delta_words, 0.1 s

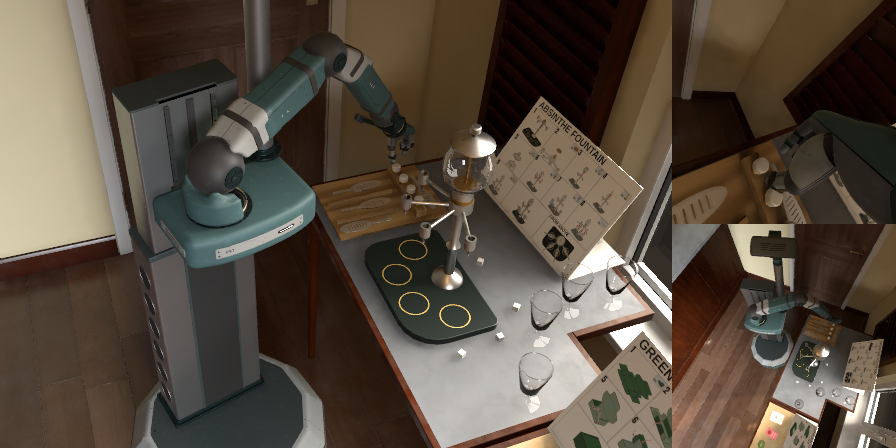R 224 1320 1739, 0 100 -1, 65 0 76, 20, tips 15 22 125, 16 71 126, 7 43 74. Base. Camera 1415, 2 67 74, 100 -4 0

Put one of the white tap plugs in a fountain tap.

R left 2 down 6 away 7 tipaway 0t500500500i500501500m500500500
